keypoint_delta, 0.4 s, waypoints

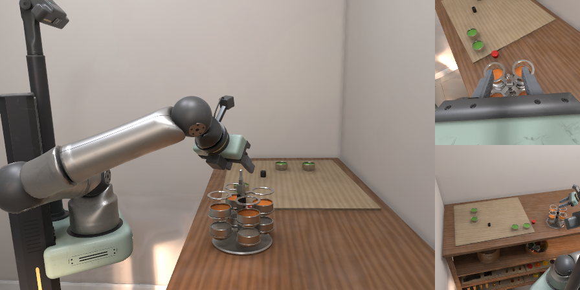R 45 212 809, 43 61 66, 84 0 -54, 50. Base. Camera 406, -1 19 98, 100 3 0

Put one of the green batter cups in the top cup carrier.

R539473636521499503532499460 B500500500
